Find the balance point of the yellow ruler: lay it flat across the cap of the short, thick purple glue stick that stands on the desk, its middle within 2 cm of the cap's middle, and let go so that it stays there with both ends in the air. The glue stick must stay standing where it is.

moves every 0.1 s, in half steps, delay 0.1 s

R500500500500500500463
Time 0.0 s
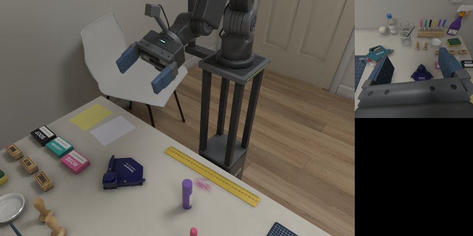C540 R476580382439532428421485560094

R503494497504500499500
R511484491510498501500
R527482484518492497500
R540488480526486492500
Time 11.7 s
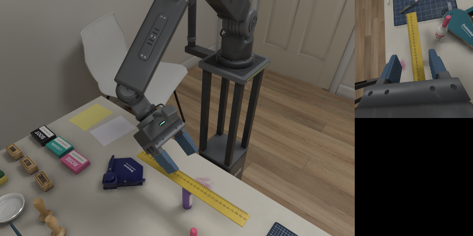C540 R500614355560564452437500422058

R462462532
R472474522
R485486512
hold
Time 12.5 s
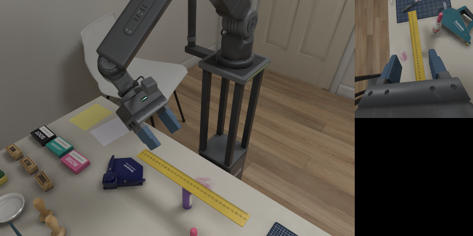C540 R493607361560564452437501422058

hold
hold
hold
hold
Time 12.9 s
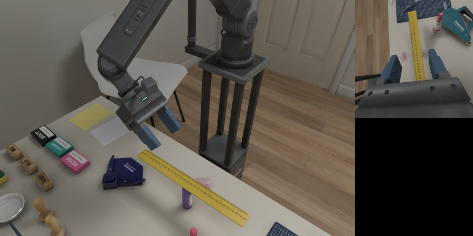C540 R493607361560564452437501422058

done
